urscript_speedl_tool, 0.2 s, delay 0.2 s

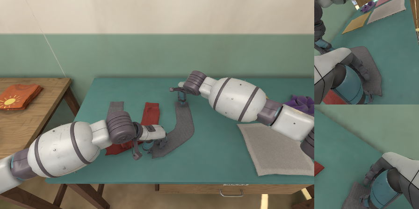R 142 626 638, 0 100 0, 1 0 100, 29, tips 21 33 153, 30 83 155, 6 83 155. L -9 627 343, 0 100 0, -82 0 -58, 30, tips 21 -33 153, 30 -83 154, 6 -83 154. Base. Head 0 46. Camera 1458, 0 72 70, 100 0 0

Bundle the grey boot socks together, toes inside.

speedl(in_tool([0.000, 0.000, 0.000, 0.00, 0.00, 0.00]), a=5) # right
rq_move(191) # right
set_thumb([0.000, 0.000, 0.000]) # right
set_index([0.000, 0.000, 0.000]) # right
set_middle([0.000, 0.000, 0.000]) # right
speedl(in_tool([0.001, -0.001, 0.003, 0.00, 0.00, 0.00]), a=5) # left
rq_move(190) # left
set_thumb([0.000, 0.000, 0.000]) # left
set_index([0.000, 0.000, 0.000]) # left
set_middle([0.000, 0.000, 0.000]) # left
set_base([0.000, 0.000, 0.00])
set_head([0.00, 0.00])
